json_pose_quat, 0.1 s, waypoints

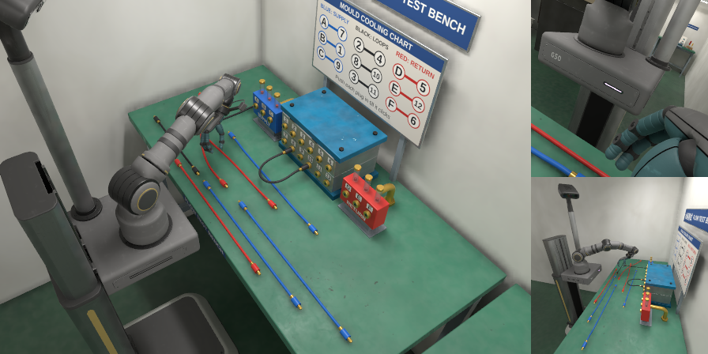R 391 199 129, -9 -42 -90, -99 -6 12, 27, tips 13 19 104, 20 59 105, 6 60 105. Base. Camera -94 -871 1190, 37 59 -72, 84 -54 0
{"arm": {"position": [0.391, 0.199, 0.129], "rotation": [0.188, 0.719, -0.660, 0.112], "gripper": 0.027, "thumb": [0.013, 0.019, 0.104], "index": [0.020, 0.059, 0.105], "middle": [0.006, 0.060, 0.105]}, "base": [0.000, 0.000, 0.000]}

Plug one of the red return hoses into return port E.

{"arm": {"position": [0.388, 0.186, 0.091], "rotation": [0.187, 0.718, -0.661, 0.112]}}
